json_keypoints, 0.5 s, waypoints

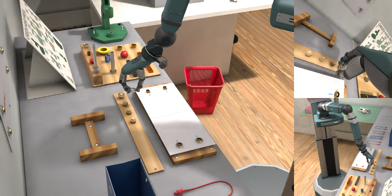R 534 347 55, 1 0 -100, 82 57 1, 18, tips 15 30 125, 24 63 125, 6 63 125. Base. Camera -135 1216 811, 46 -66 -59, -82 -57 0
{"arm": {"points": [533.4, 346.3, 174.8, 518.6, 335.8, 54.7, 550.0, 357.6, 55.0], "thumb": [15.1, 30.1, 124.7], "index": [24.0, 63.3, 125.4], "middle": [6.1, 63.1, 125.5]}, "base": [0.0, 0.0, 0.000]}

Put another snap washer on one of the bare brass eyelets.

{"arm": {"points": [482.1, 245.2, 177.4, 472.3, 240.0, 57.4, 493.1, 251.2, 57.5], "thumb": [15.9, 35.9, 123.0], "index": [23.5, 59.9, 124.6], "middle": [6.1, 60.6, 124.6]}}
